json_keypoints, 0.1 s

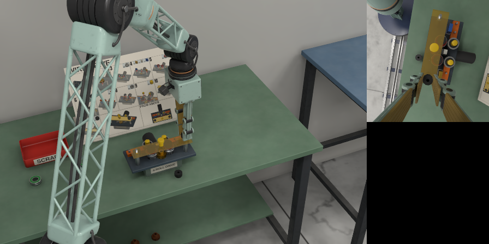R 452 -475 152, 0 0 -100, 100 6 0, 26. Base. Camera -893 1 1298, 75 -26 -61, -36 -93 -4
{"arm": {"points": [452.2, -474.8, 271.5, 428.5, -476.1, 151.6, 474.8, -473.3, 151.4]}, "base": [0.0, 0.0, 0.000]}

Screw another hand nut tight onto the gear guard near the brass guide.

{"arm": {"points": [451.6, -474.2, 271.6, 442.2, -471.8, 151.6, 461.4, -477.5, 151.7]}, "base": [0.0, 0.1, 0.000]}
